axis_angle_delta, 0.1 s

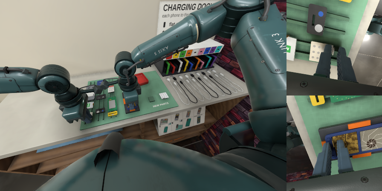R 377 -36 37, 1 0 -100, 100 3 1, 12. L 362 151 30, 0 0 -100, -100 -1 0, 12. Base. Head -15 47. Camera 105 -21 395, 65 -18 -74, -26 -97 0

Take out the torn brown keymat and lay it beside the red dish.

right position: 0.0 0.1 -0.3; rotation: 0.74 0.67 -0.02 0.1; gripper: 0.2
left position: 0.0 0.0 -0.1
base: 0.0 0.0 0.0
